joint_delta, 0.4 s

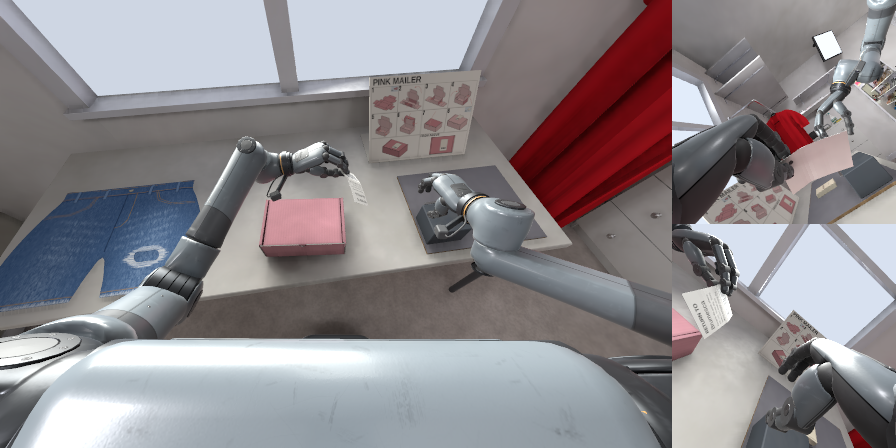R joints -10 84 -28 137 -5 -39 81, 482 -243 195, 34 4 -94, 93 15 34, 51, tips 16 13 124, 27 81 125, 6 81 125, -16 81 121. L joints 25 22 -16 88 113 -61 -74, 569 -16 217, 10 -82 -57, -8 56 -82, 0, tips 17 -41 123, 24 -56 124, 6 -52 125, -14 -43 56. Torso joints 668. Base. Camera 119 2 668, 52 0 -85, 0 -100 0

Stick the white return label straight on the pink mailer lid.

R494502505500498503502500t500501500i500500500m500499500r500500500 L499499499501499502500500t500493497i500504499m500504498r500500500 B500500519
